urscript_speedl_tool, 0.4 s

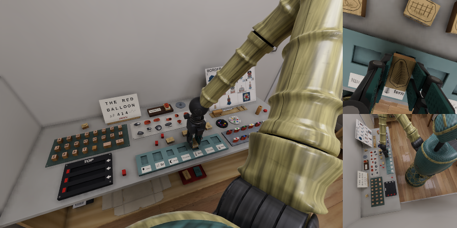R 121 627 519, 0 100 0, 95 0 33, 34. Base. Head -40 40. Camera 682, 0 64 76, 100 0 0

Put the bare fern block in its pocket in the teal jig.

speedl(in_tool([-0.007, 0.011, 0.049, -0.01, 0.02, 0.02]), a=5)
rq_move(197)
set_base([0.000, 0.000, 0.000])
set_head([0.00, 0.00])
